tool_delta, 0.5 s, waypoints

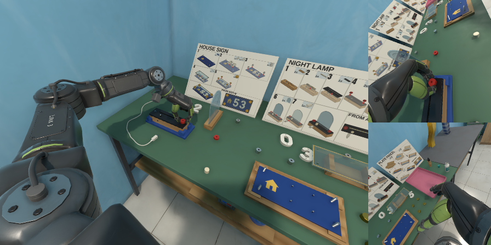R 473 198 -76, -6 65 76, 95 27 -17, 96, tips 15 -12 123, 21 106 124, 4 106 125, -13 107 122, -28 104 102. L -6 456 538, 0 100 2, -100 0 1, 16, tips 17 -30 124, 24 -63 125, 6 -60 126, -10 -42 56, -22 -42 51. Base. Head 39 41. Camera 1305, 0 66 75, 100 0 0

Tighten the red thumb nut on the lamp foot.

R500500501 L501498501501500596485t498492497i499505499m500507497r500499500l501500500 B500500500
